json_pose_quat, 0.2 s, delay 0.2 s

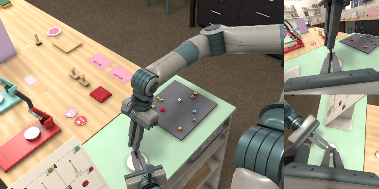R 504 237 921, 0 33 -94, 100 -1 0, 12. L 498 240 867, 81 -48 -34, -51 -86 -1, 9. Base. Camera -4 624 1833, 52 -46 -72, -73 -68 -8
{"right": {"position": [0.504, 0.237, 0.921], "rotation": [0.119, -0.700, -0.694, -0.120], "gripper": 0.012}, "left": {"position": [0.498, 0.240, 0.867], "rotation": [0.147, 0.790, -0.220, 0.554], "gripper": 0.009}, "base": [0.000, 0.000, 0.000]}

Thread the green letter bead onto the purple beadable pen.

{"right": {"position": [0.503, 0.237, 0.915], "gripper": 0.000}, "left": {"position": [0.498, 0.240, 0.866], "rotation": [0.146, 0.790, -0.221, 0.552], "gripper": 0.000}}
